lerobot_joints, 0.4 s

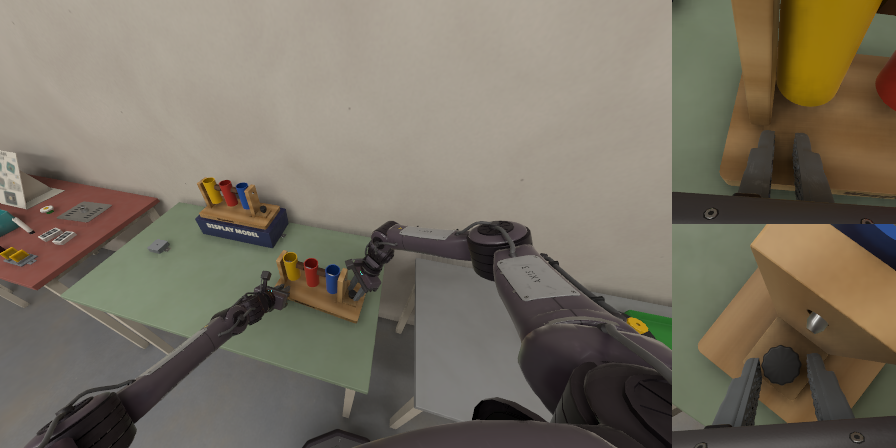R joints 69 36 -106 59 -49 21 -159, 535 -211 62, -4 39 -92, 99 10 0, 36. L joints 39 19 -73 55 -7 -8 -128, 639 29 38, 63 -45 -63, -59 -81 0, 14. Torso joints 880. Base. Camera 137 -23 797, 71 -21 -68, -28 -96 0
{"right_j1.pos": 69.3, "right_j2.pos": 35.8, "right_j3.pos": -106.4, "right_j4.pos": 59.3, "right_j5.pos": -48.7, "right_j6.pos": 21.1, "right_j7.pos": -158.7, "right_grip.pos": 32, "left_j1.pos": 39.0, "left_j2.pos": 19.3, "left_j3.pos": -72.6, "left_j4.pos": 54.7, "left_j5.pos": -7.4, "left_j6.pos": -8.5, "left_j7.pos": -128.2, "left_grip.pos": 13, "t1.pos": 880.3, "forward.pos": 0.0, "left.pos": 0.0, "turn_left.pos": 0.0}

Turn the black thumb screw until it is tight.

{"right_j1.pos": 59.9, "right_j2.pos": 47.5, "right_j3.pos": -94.6, "right_j4.pos": 78.7, "right_j5.pos": -39.0, "right_j6.pos": -2.7, "right_j7.pos": -121.4, "right_grip.pos": 22, "left_j1.pos": 39.0, "left_j2.pos": 18.9, "left_j3.pos": -72.8, "left_j4.pos": 53.7, "left_j5.pos": -8.0, "left_j6.pos": -8.4, "left_j7.pos": -128.2, "left_grip.pos": 13, "t1.pos": 880.0, "forward.pos": 0.0, "left.pos": 0.0, "turn_left.pos": 0.0}
